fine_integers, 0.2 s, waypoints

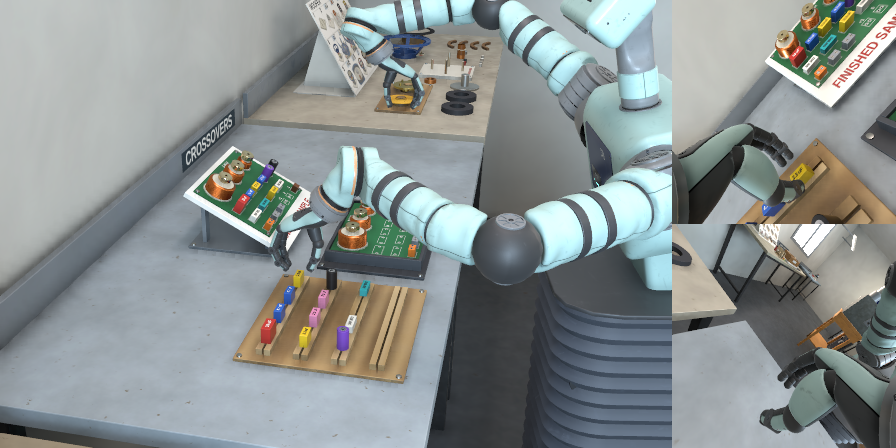R 471 -469 994, 0 0 -100, -100 0 0, 39, tips 12 13 105, 18 65 105, 3 65 105. L 653 174 904, 0 1 -100, -98 18 0, 27, tips 13 -20 104, 20 -59 105, 6 -59 105. Base. Camera 540 1414 1538, 4 -91 -41, -100 -5 1
47125,-46928,99430,22217,-22187,-54,3941,1224,1297,10456,1772,6499,10506,349,6496,10512,65310,17410,90358,-20051,24083,40,2690,1274,-1954,10393,1995,-5912,10531,566,-5897,10488,0,0,0

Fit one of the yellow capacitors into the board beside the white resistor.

47134,-46934,99424,22217,-22188,-62,3938,1241,1305,10458,1768,6505,10503,303,6547,10508,65286,17344,89400,-20158,23999,58,2108,1274,-2354,10393,1995,-5412,10531,566,-5497,10488,4,-13,-4
